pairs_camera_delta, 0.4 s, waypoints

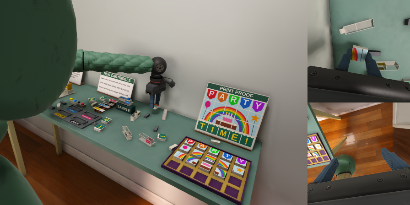R 570 68 463, -7 90 42, 85 28 -45, 110. L 5 11 1055, -7 91 42, -61 29 -73, 35. Base. Camera 511, 7 -90 -42

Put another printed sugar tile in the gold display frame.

R: position x=+1 y=+0 z=+1 | L: position x=+76 y=+49 z=-113 rotation rx=+1.7 ry=-22.5 rz=-10.5 grip=-5 | base forward=+0 left=+0 turn_left=+0.0
